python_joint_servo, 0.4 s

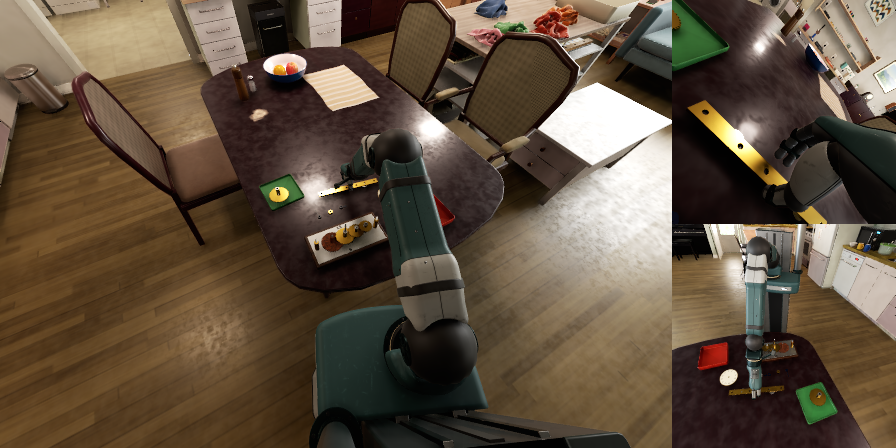R joints -4 66 79 -4 -10, 734 58 39, 4 -10 -99, 98 21 2, 36, tips 15 21 124, 24 72 125, 6 73 125. Torso joints 675. Base. Camera 10 168 863, 54 -4 -84, -8 -100 0
arm.servo_j([-0.073, 1.148, 1.383, -0.065, -0.179])
arm.gripper.move(0.036)
arm.move_thumb(0.015, 0.021, 0.124)
arm.move_index(0.024, 0.072, 0.125)
arm.move_middle(0.006, 0.073, 0.125)
torso.move(0.675)
base.move(0.000, 0.000, 0.000)

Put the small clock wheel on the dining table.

arm.servo_j([-0.072, 1.135, 1.390, -0.057, -0.179])
arm.move_thumb(0.015, 0.022, 0.124)
